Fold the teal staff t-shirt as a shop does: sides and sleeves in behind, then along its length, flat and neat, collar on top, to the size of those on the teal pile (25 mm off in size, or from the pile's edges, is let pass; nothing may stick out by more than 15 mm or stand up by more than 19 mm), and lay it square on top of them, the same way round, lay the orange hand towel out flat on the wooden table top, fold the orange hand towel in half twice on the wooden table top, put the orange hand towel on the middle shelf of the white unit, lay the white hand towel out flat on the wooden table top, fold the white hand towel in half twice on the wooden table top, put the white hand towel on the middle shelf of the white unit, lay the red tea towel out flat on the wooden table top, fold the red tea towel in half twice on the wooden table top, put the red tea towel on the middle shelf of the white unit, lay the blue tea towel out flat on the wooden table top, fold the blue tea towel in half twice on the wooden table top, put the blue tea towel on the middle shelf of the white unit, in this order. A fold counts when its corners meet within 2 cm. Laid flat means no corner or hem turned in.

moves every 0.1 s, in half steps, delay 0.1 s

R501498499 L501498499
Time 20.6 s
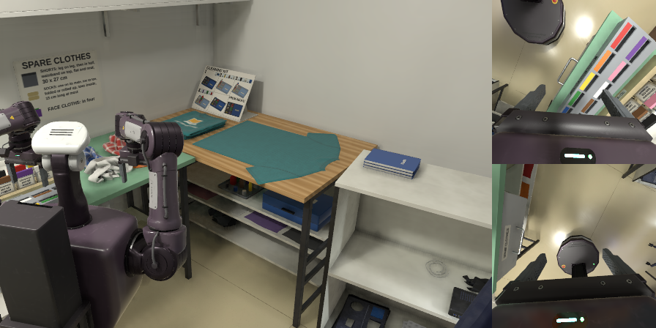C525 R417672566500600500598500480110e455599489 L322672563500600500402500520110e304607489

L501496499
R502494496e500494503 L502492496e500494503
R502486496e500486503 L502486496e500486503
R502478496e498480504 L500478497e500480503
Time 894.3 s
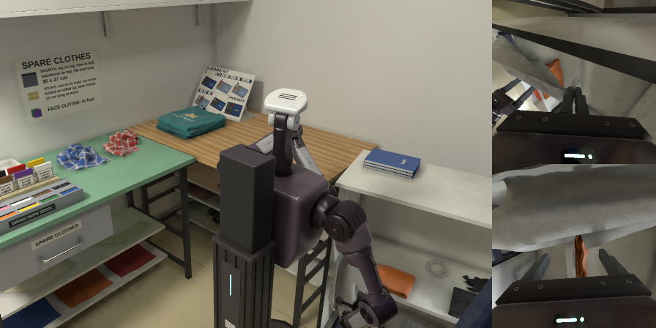C525 R641807586538517591507402516096e610731484 L617742604565563543542423548004e549645625

R551498506
R559498509500502500500
R559498512500504500500
R551500516
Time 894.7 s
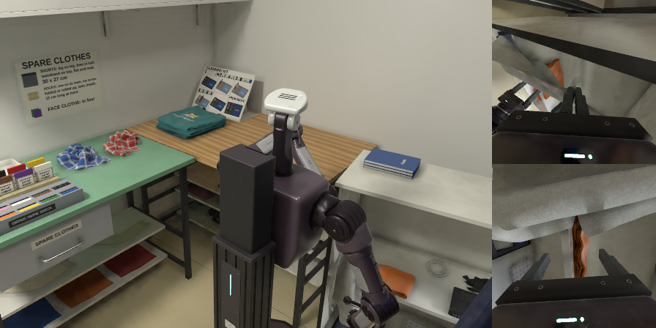C525 R653807588540517590507402516093e613731488 L617742604565563543542423548004e549645625

R544500522499502499495
R535500528499502499488
R531502532500502500500
R529506533500502500496
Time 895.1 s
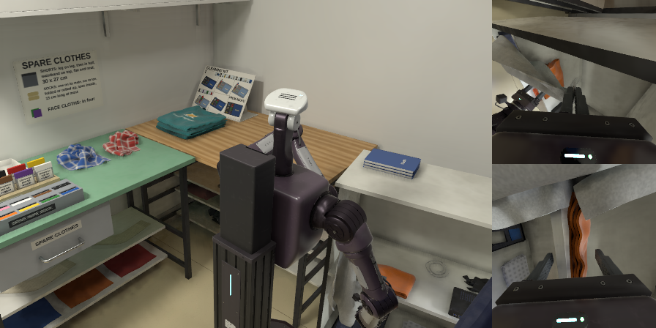C525 R661808593541517589507401516081e613732496 L617742604565563543542423548004e549645625

R520510525
R510512515
R505514506
R501516501
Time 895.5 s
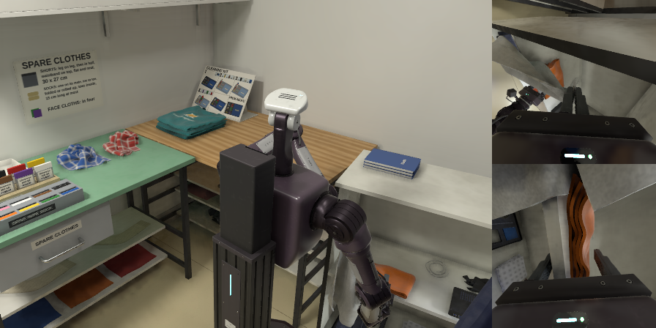C525 R665811598542517589507402516077e610733505 L617742604565563543542423548004e549645625

R499514501
R499512501
R499506499
hold
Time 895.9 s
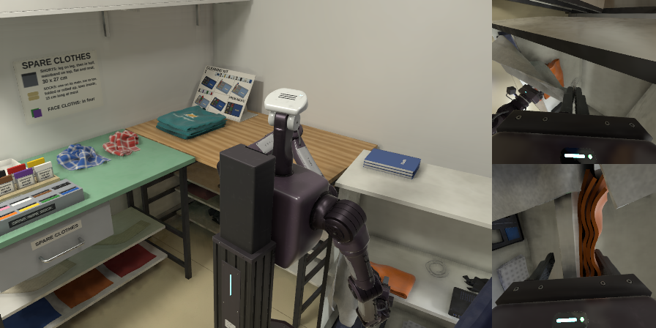C525 R665814598542517589507402516077e607733512 L617742604565563543542423548004e549645625

hold
hold
R495498497 L495498497
R492498491 L493498493
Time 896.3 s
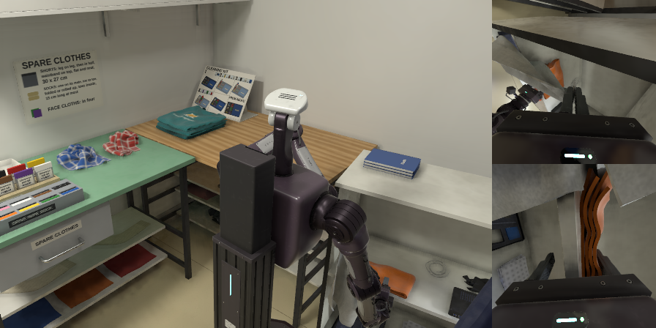C525 R665814598542517589507402516077e607734512 L617742604565563543542423548004e550645625

R488496484 L492496488
R487496479 L491496487
R486498478 L488496487
R486498478 L488498487
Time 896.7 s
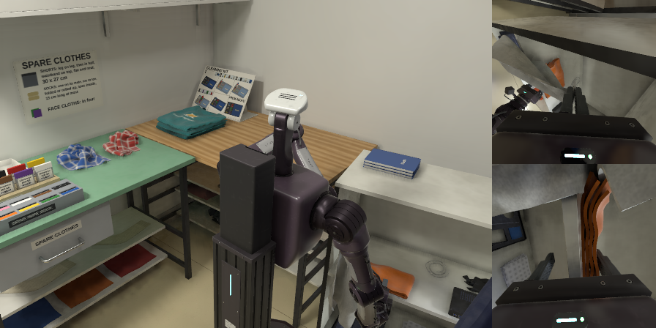C525 R662814594542518589508402516077e608734505 L616741601565563543542423548004e551646624

R486498478 L488498487e509500489
R486496478 L490496485
R486498478 L490496485
R487498479 L488498487
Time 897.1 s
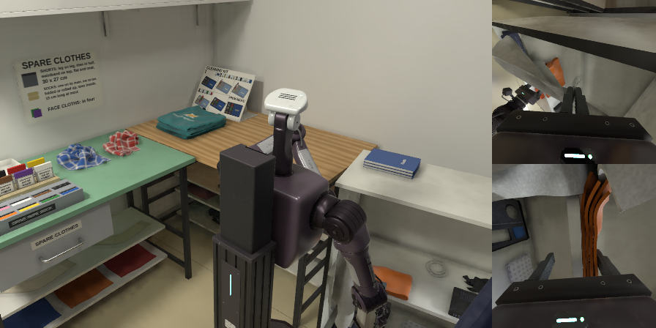C525 R659814589542518589507402516077e608734499 L613741598565563542542423548004e552646622

R484498479 L488498487
R487496479 L489496488
R488498484 L491496490
R492498488500500500485 L493498493
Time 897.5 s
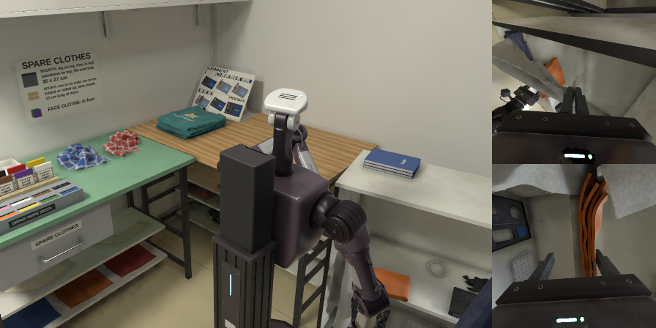C525 R657815585542518589508402516077e608734494 L611741595565563543542423548004e554647620

R493490493 L496498496
R496484496501500499471
R496482496
R497480497504500499460
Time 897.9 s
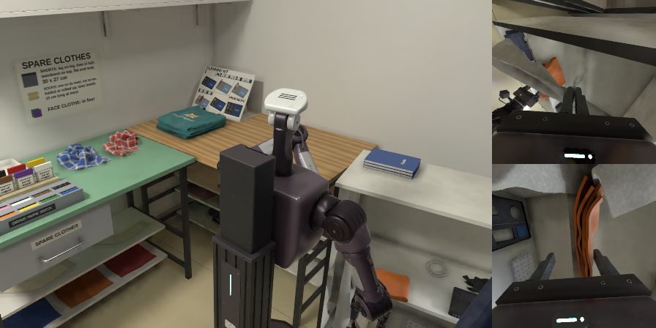C525 R656812584542517589507401515053e610733490 L611741595565563543542423548004e554647620

R497480497504500499474
R497480497503500497476
R496482498504500496500 L497498500
R496484498504500499490
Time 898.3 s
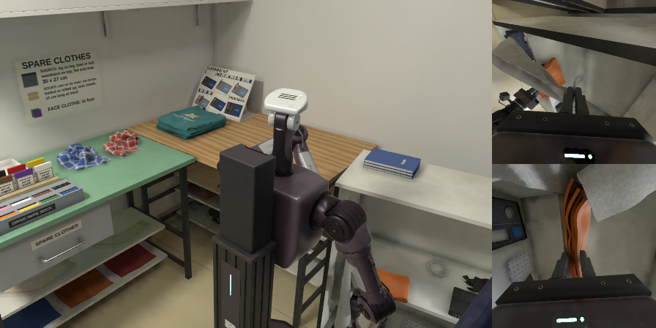C525 R656808583543513590505401512016e610732488 L611741595565563543542423548004e554647620

R497486500503500500490e510496499
R499490499501498499495
hold
hold
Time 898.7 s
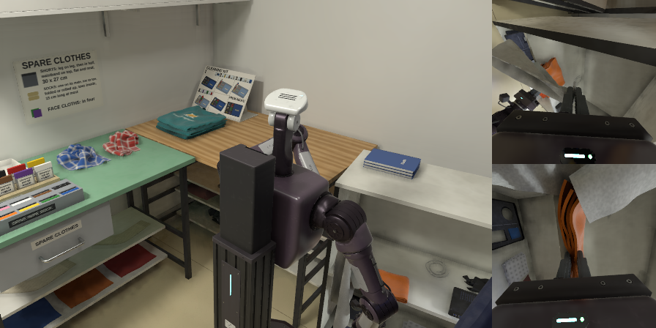C525 R656807583542512590505401511011e612731487 L611741595565563543542423548004e554647620

R500496500500500500494
R500496500500500500494
R499496501501500499495
R499498501501500499495
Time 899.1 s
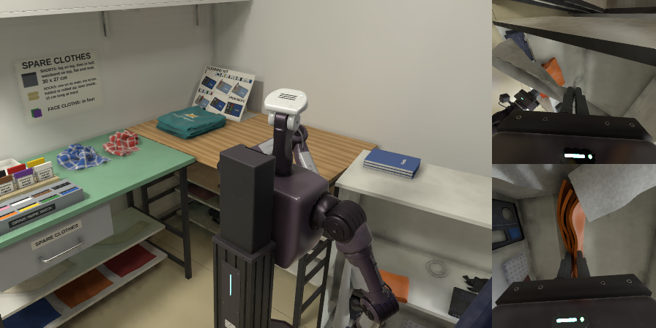C525 R656806583542512590505401511010e612731487 L611741595565563543542423548004e554647620

R500498500500500500495
R499496499
hold
hold
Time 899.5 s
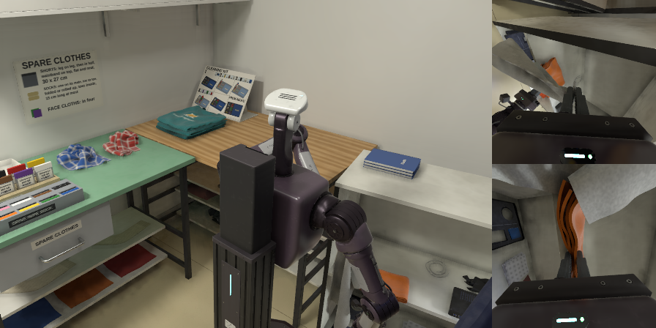C525 R656806583542513590506401511009e612731487 L611741595565563543542423548004e554647620

hold
hold
hold
hold
